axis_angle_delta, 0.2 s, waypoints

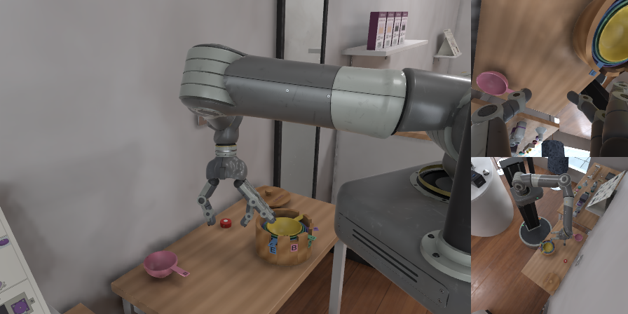R 565 184 158, -22 9 -97, -53 -85 4, 68, tips 0 -47 176, 30 119 162, 0 45 178, -30 122 159. Base. Camera -271 518 678, 86 -37 -35, -40 -92 -2

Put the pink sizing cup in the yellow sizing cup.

position: -0.2 2.7 -0.1; rotation: 0.51 0.63 -0.59 9.3; gripper: 6.8; thumb: 0.0 0.0 0.0; index: 0.0 0.6 -0.6; middle: 0.0 0.0 0.0; ring: 0.0 0.4 -0.4
base: 0.0 0.0 0.0
